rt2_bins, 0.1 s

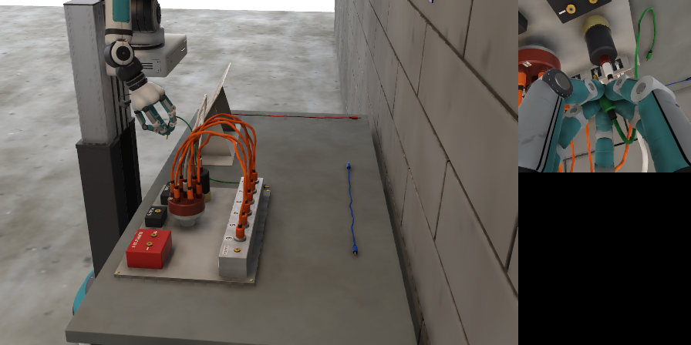R 214 -330 229, 48 4 -88, 85 25 47, 12, tips 0 -15 144, 12 -3 145, 10 11 143, -8 10 143, -10 -2 146. Base. Camera 636 -1882 832, -9 90 -42, 100 10 0

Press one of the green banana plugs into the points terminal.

0 121 116 116 131 125 123 241 128 128 128 128 128 128 128 128 128 128 128 128 128 128 128 128 128 128
